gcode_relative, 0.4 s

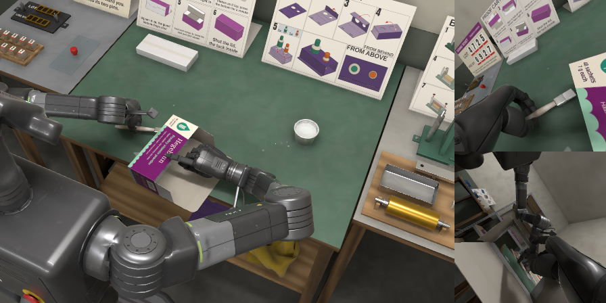R 439 -73 850, 18 82 -55, -25 58 78, 0, tips 32 78 95, 28 110 121, 5 40 64, -10 38 59, -22 37 54. L 498 134 832, 0 0 -100, -93 -37 0, 8, tips 15 -35 124, 24 -58 125, 6 -58 125, -10 -42 56, -22 -42 51. Base. Camera -232 -493 1976, 54 24 -81, 42 -91 1

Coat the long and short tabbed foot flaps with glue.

T2 G91 G1 X0.0 Y0.0 Z0.0 A0.0 B0.0 C0.0 S0.0
